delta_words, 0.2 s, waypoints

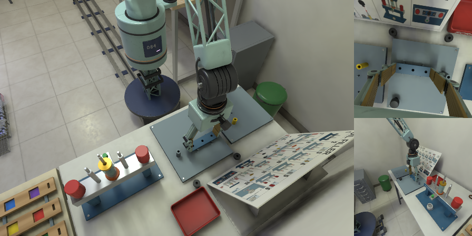R 107 737 387, 0 100 0, -86 0 -51, 119. Base. Camera 764, 0 83 56, 100 0 0

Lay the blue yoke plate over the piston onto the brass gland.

R up 4 tipaway 0 close 8 B500500500
